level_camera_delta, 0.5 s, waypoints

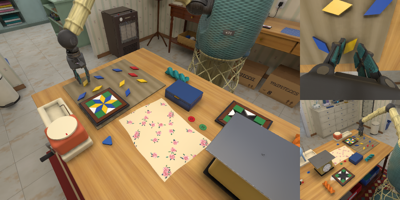R -396 528 702, 0 100 0, -91 0 -41, 36. Base. Camera 577, -1 71 70, 100 1 0

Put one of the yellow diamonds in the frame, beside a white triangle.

R501517499500500500499 B500500500
